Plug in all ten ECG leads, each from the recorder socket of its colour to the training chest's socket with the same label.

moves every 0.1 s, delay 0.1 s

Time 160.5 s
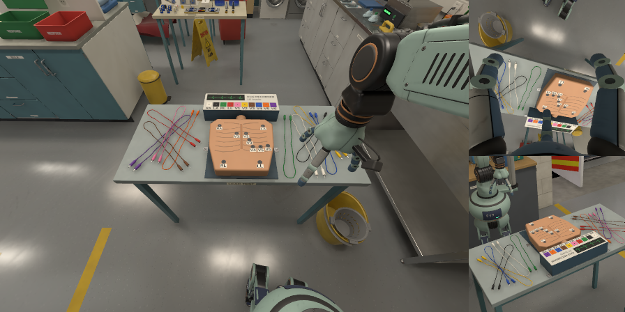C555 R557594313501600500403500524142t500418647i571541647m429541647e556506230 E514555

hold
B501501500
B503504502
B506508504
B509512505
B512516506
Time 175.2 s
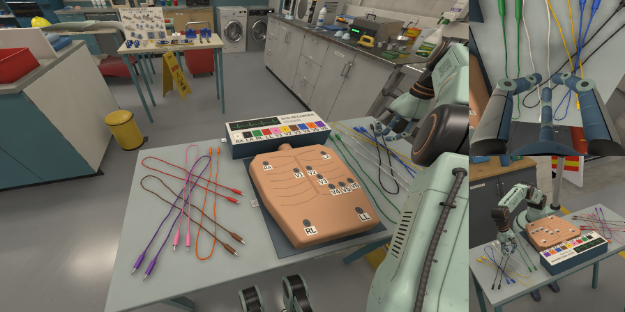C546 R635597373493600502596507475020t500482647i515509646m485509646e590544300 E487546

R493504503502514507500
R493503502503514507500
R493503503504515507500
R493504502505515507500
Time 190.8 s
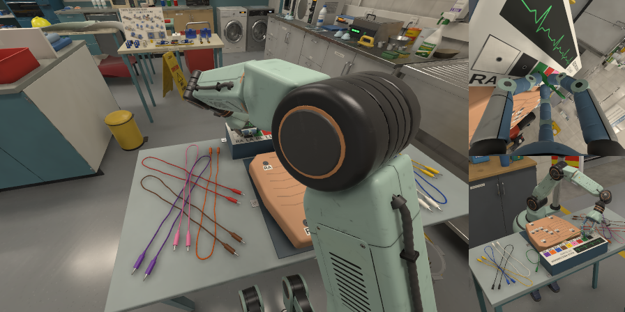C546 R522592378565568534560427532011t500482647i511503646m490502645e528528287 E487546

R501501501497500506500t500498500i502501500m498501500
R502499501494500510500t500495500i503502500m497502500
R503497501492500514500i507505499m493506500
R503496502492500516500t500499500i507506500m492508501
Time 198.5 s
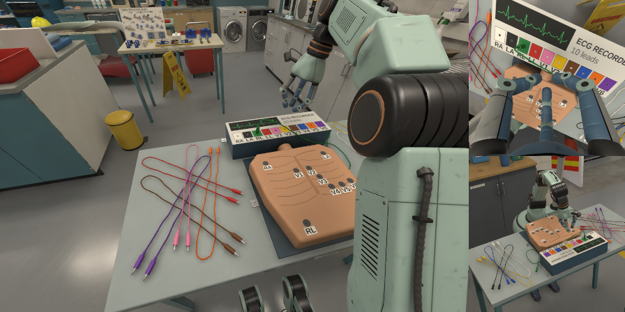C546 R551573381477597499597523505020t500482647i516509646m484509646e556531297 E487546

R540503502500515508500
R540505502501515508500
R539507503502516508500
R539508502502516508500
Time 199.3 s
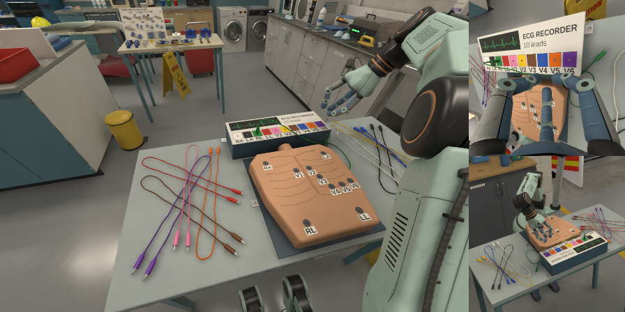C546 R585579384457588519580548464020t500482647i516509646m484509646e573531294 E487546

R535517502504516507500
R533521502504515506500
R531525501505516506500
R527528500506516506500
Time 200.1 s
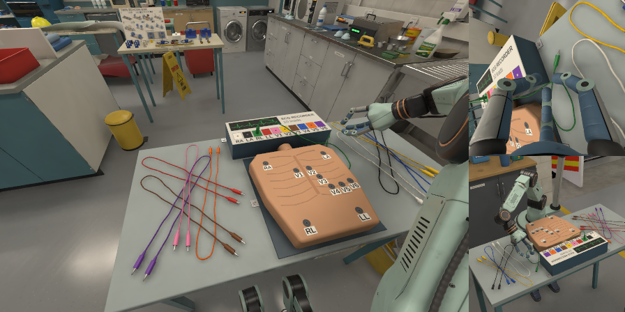C546 R609600386458574552547567443020t500482647i516509646m484509646e581530290 E487546

R502521499503507502500
R501515500502504501500
R500510501
R500505500
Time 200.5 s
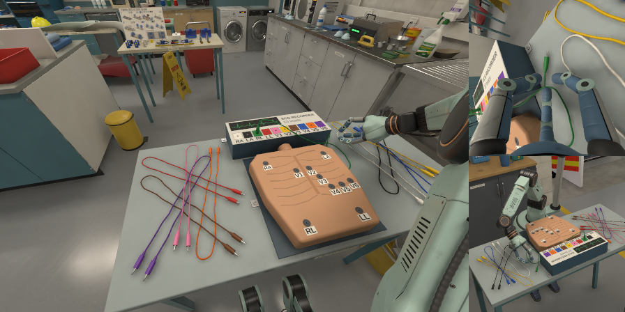C546 R610609386461570559539571441020t500482647i516509646m484509646e581530290 E487546

R500501500
R500500500
hold
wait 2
R498500504500499500500t500488500i511506500m489506500
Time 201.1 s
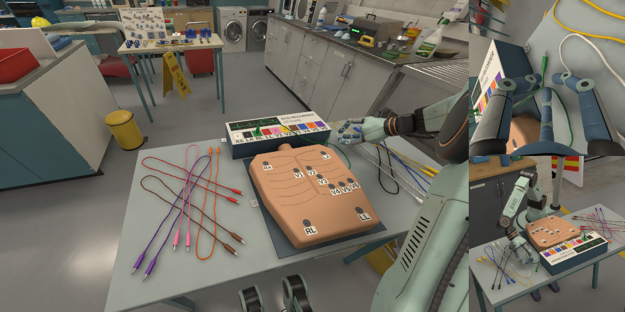C546 R610610386461570559539571441020t500482647i516509646m484509646e581530290 E487546

R496499509500498500500t500484500i514508500m486508500
R494500514500497500500
R492500518500496500500
R491500520500496500500
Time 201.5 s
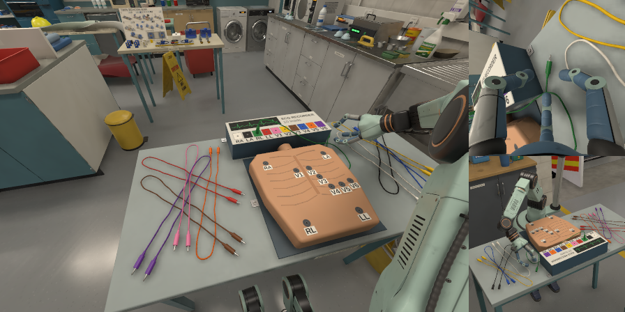C546 R608609390459571558541571443049t500467647i528516646m472516646e582532292 E487546

R492501520500496500500
R492503520500496500500
R492506518500496500500
R494509513500497500500
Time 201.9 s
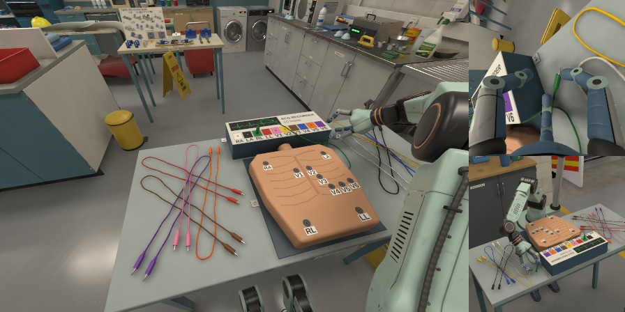C546 R604610399455571555545571445052t500466647i529517646m471517646e583537298 E487546

R497512507500498500500
R499511503
R500508501
hold
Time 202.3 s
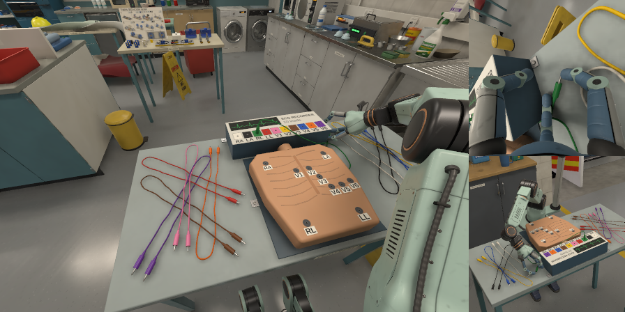C546 R603615402454571553546570446052t500466647i529517646m471517646e584542301 E487546

R500502500
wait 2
R502502498t500512500i490496500m510495500
R505502495
R506502494t500512500i490496500m511495500
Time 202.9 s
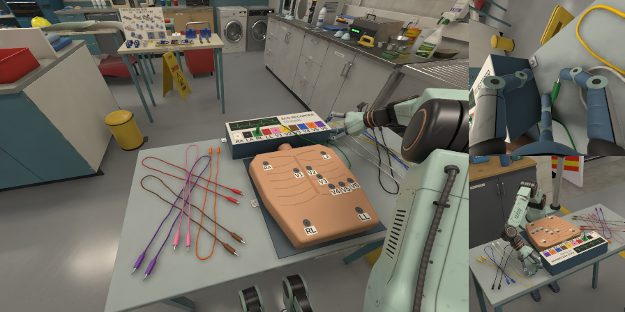C546 R603615401454571553546570446047t500469647i528515646m472515646e585542301 E487546

R506501495t500502499i498499499m503499499
R506501496t500508497i490495496m511495496
R506501496t500515493i481490490m519490490
R506501496t500519491i477487487m523488486
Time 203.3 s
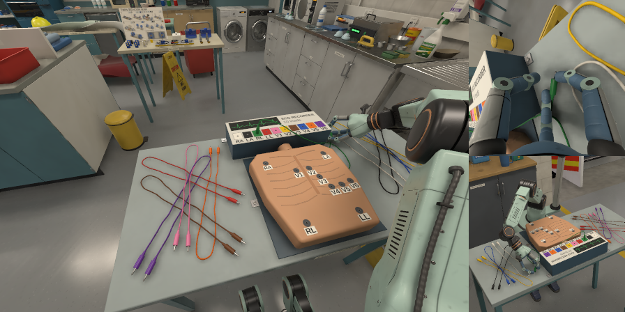C546 R606616399454571553546571446027t500480646i520511645m481510646e586542300 E487546

R506501497t500512494i484491491m516492491
R505502498t500507497i490495495m510495495
R505502498t500505499i493497498m507497498
R505502498t500500501i499501501m501501501
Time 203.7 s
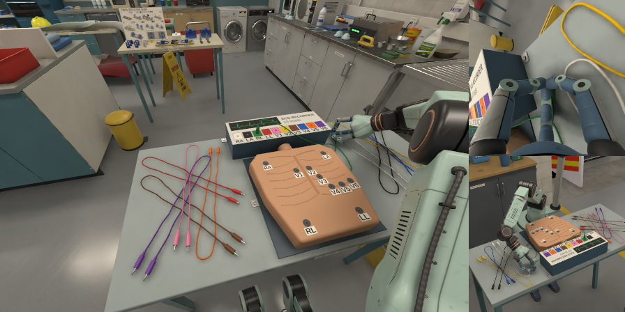C546 R608616398454571553546571446000t500491641i506502639m494502639e587542300 E487546

R504502499t500491504i510507507m488510508
Ri510507506m486512508
Rm485514509
Rt500498501i503503501m487513507
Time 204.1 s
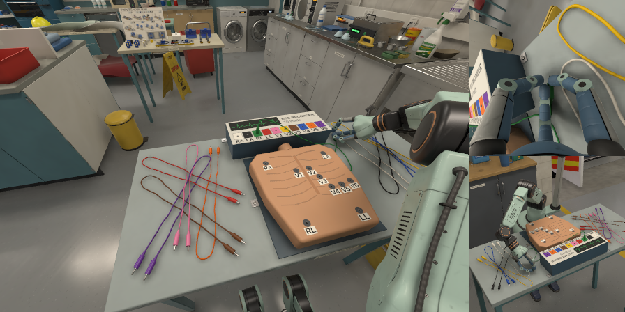C546 R610616397454571554546571446012t500484645i513506645m489501643e588542300 E487546

Rm492512505
Ri500502501m496510503
R500499499500501500500m497510502
R501494498500502500500i501501501
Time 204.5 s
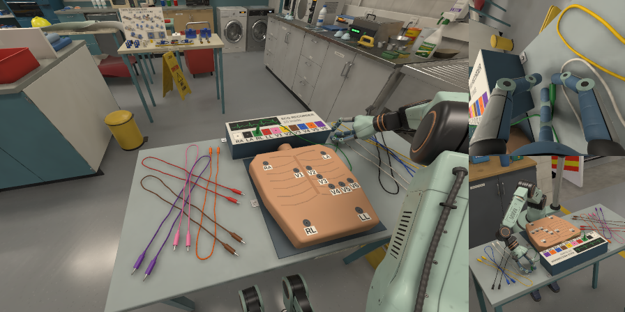C546 R610616397454571554546571446021t500482646i515508646m481508648e588542300 E487546

R503490494500504500500m498509501
R505487489500506500500m500505500
R507488484500506500500m504496498
R509491481500506499500m505493498
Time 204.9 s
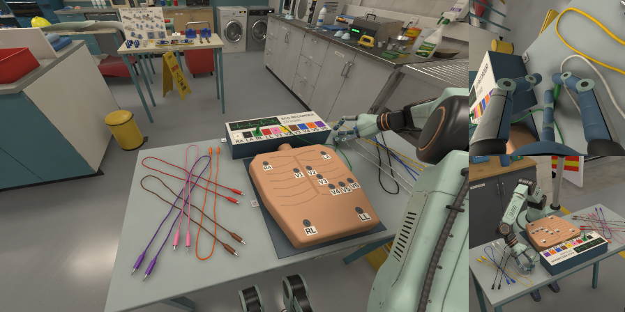C546 R611612395457571556543571444026t500482646i516509647m479517649e586538297 E487546

R508495484500505500500m504493498
R505498490500503500500
R503500495500502500500m501498499
hold
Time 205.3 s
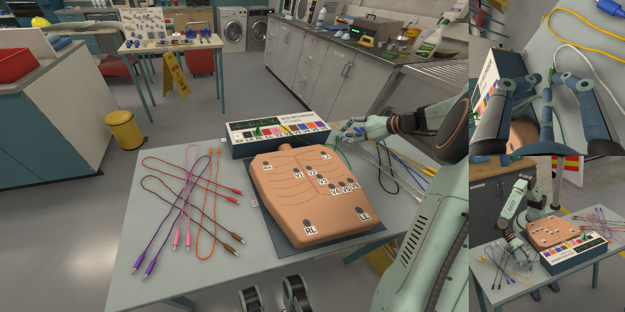C546 R614610388461570560539571441021t500482646i516509647m484510647e584533292 E487546

R500500500
hold
hold
R498500501500504500500
R496500502500509500500
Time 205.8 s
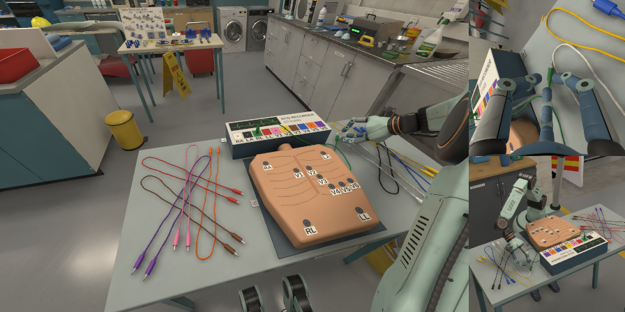C546 R615610388462570560538571441021t500482646i516509647m484509647e584532292 E487546

R493499502500513500500
R492500502500515500500
R492501503500516499500
R493502503499516499500
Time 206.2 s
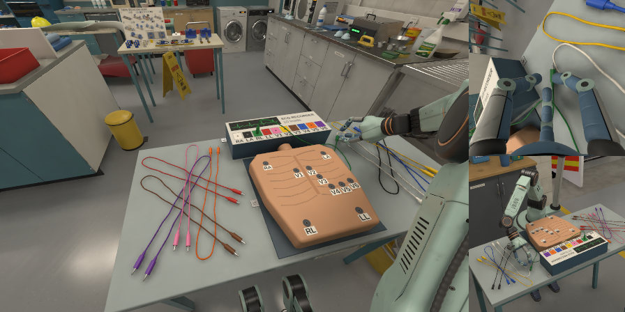C546 R612610389473570566527571435021t500482646i516509647m484509647e578528289 E487546

R493503503499517500500
R494504503500517500500
R495506502500516500500
R497508502500516500500
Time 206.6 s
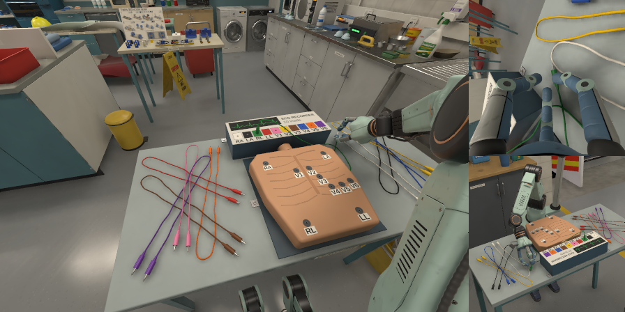C546 R610611391490571570510571430021t500482646i516509647m484509647e571524286 E487546

R499508502500514499500
R499508501499511499500
R500509502499506500500
R501511502
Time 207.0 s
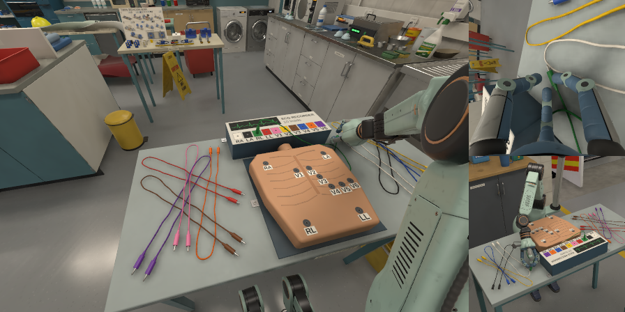C546 R610614391505571571496571429021t500482646i516509647m484509647e568523285 E487546

R501508501
hold
R500503501
Ri501504501m500504501
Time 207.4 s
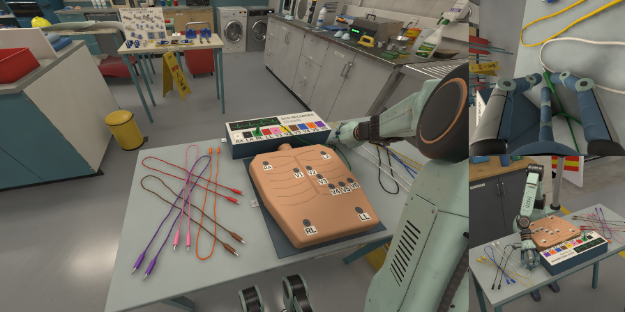C546 R610617392506571570494571429018t500482646i515506646m485506646e568524287 E487546

Ri494499500m506499500
Ri490498497m510498497
Ri491498497m508498497
Ri495501498m505501498
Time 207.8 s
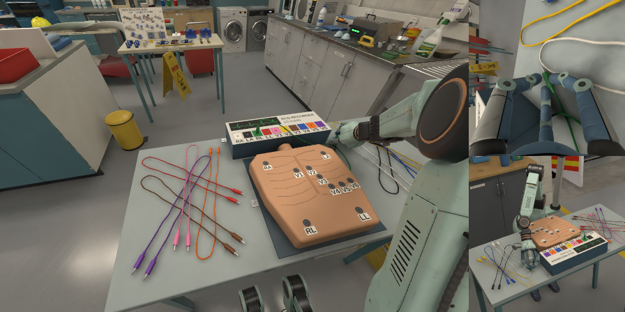C546 R610617392506571570494570429014t500482646i512505646m487505646e568524287 E487546

Ri495502499m504502499
Ri496502499
Rm504502500
hold
hold
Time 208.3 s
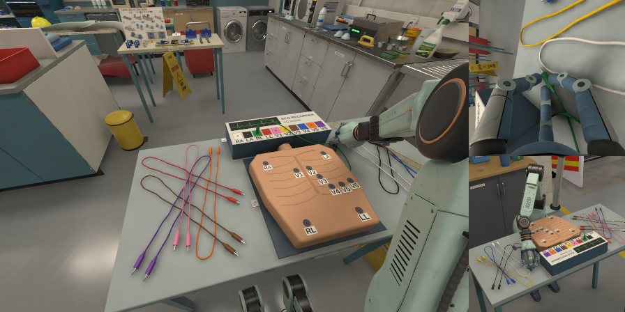C546 R610617392506571570494570429013t500482646i512504645m488505645e568524287 E487546

hold
R500496501
R500492501
R500493500i494500498m505500498
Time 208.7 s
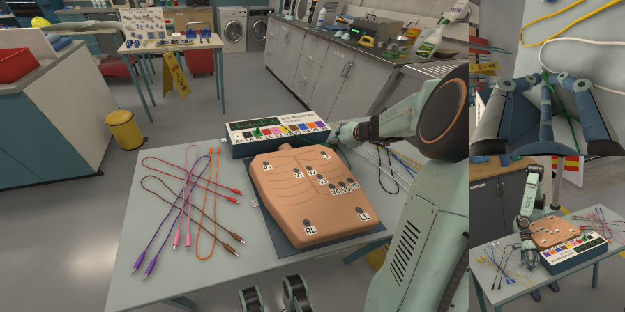C546 R610617392506571570494570429014t500482646i513505646m488506646e568524287 E487546

Ri494498498m506498498
Ri493498497m507497497
Ri493498497m508497497
Ri491496497m509495497
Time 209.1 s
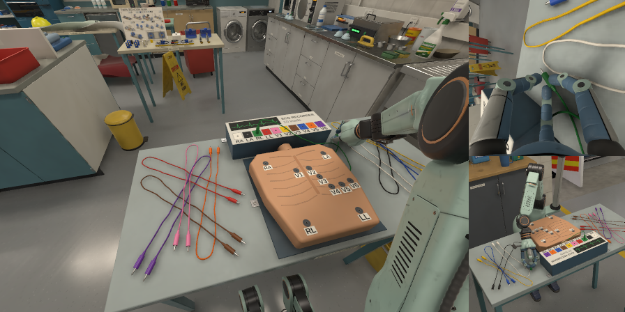C546 R610615392506571570495570429013t500482646i512505646m489506646e568524286 E487546

Ri482492490m517492490
Rm516493490
Ri483496491m516495491
Ri484499493m515498493
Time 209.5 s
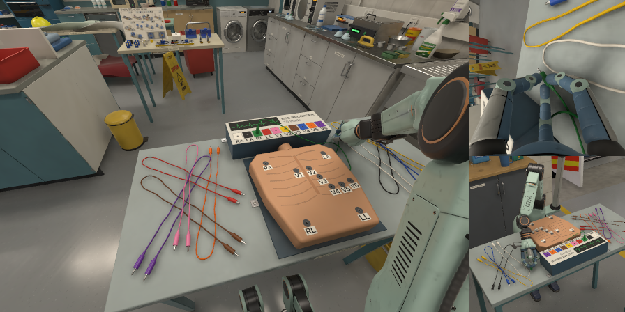C546 R610615392506571570495570429010t500482646i510500645m490501645e568524286 E487546

Ri485500493
hold
hold
hold
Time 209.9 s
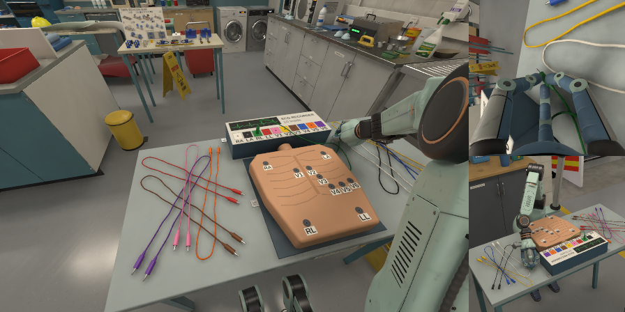C546 R610615392506571570495570429010t500482646i510500645m490502646e568524286 E487546

hold
hold
hold
R499500500
hold
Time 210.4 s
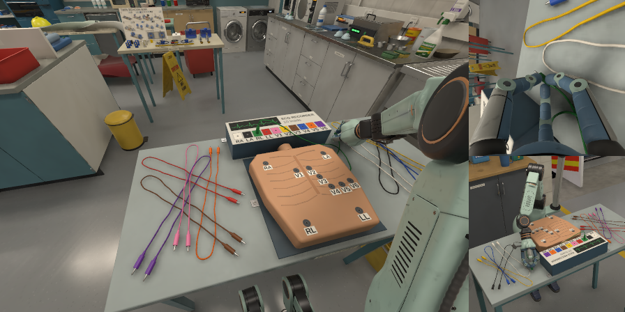C546 R610615392506571570495570429009t500482646i510500645m491502645e568524286 E487546

hold
hold
R500503501
R500506501
R500505500
